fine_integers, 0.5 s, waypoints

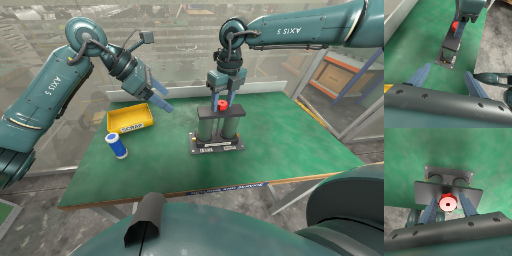R 464 -214 193, 0 0 -100, 24 -97 0, 52. L 467 -31 245, 2 -63 -78, -100 -3 -1, 82. Base. Head -14 45. Camera 108 -20 472, 69 -17 -70, -24 -97 0
46450,-21440,19341,31186,3780,1,5168,46703,-3054,24530,18545,-18093,6653,8200,0,0,0,-2454,7818

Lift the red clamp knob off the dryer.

46449,-21444,19536,30985,-5187,-1,5168,46703,-3054,24542,18545,-18094,6654,8200,-4,1,0,-2452,7816
